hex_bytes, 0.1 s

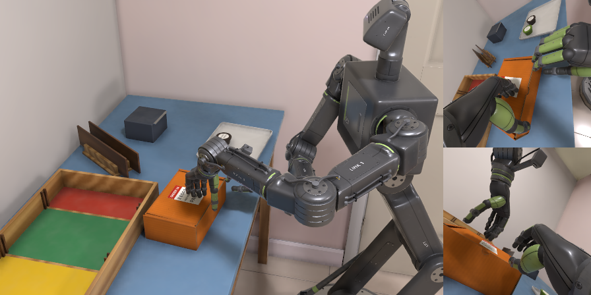R 28 869 1232, -84 48 26, -46 -88 15, 20, tips 15 29 125, 21 64 125, 5 64 125, -13 65 121, -28 67 109. L -44 867 1151, 4 99 -11, 41 -12 -90, 70, tips 15 -4 125, 21 -90 125, 5 -88 126, -13 -91 122, -28 -93 108. Base. Camera 996, 0 52 86, 100 1 0

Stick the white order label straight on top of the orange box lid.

7EC80D7E8800800800CAE8008008008008008008008008008008008008008008007258837B080080080042C800800800800800800800800800800800800800800800800800800
